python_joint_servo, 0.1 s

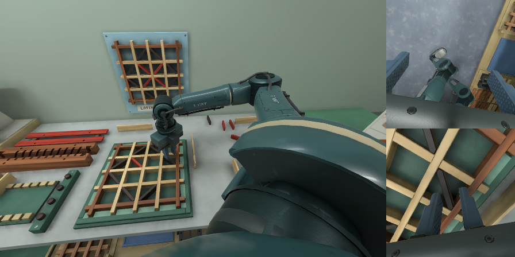R joints 88 68 -98 114 -95 81 48, 404 -305 66, 1 0 -100, -1 -100 0, 25. L joints 103 94 -97 128 -87 95 81, 309 387 147, 0 0 -100, 72 -69 0, 110. Torso joints 405. Base. Head -50 38. Camera 85 -66 495, 51 -60 -62, -77 -64 0
right.servo_j([1.532, 1.182, -1.709, 1.997, -1.666, 1.412, 0.832])
right.gripper.move(0.025)
left.servo_j([1.793, 1.635, -1.692, 2.235, -1.524, 1.658, 1.413])
left.gripper.move(0.110)
torso.move(0.405)
base.move(0.000, 0.000, 0.000)
head.move(-0.873, 0.663)

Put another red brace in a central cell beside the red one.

right.servo_j([1.540, 1.280, -1.691, 1.974, -1.647, 1.431, 0.805])
right.gripper.move(0.027)
